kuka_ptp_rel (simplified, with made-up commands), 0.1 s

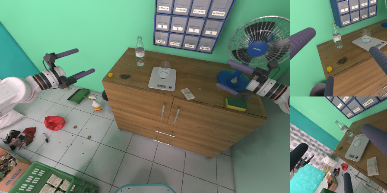R joints 127 110 55 122 -21 -32 121, 570 -369 237, 75 66 -6, 65 -75 -5, 116. L joints 122 92 56 124 -28 -11 121, 624 274 240, 76 -65 -10, -65 -76 1, 116. Torso joints 629. Camera 132 -1 584, 65 -1 -76, -1 -100 0

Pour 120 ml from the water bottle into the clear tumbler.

R: PTP_REL {A1 0.08, A2 -0.87, A3 -0.51, A4 0.40, A5 -0.44, A6 2.08, A7 -0.56}
L: PTP_REL {A1 -1.75, A2 -2.46, A3 0.68, A4 -0.55, A5 0.32, A6 3.04, A7 -1.28}
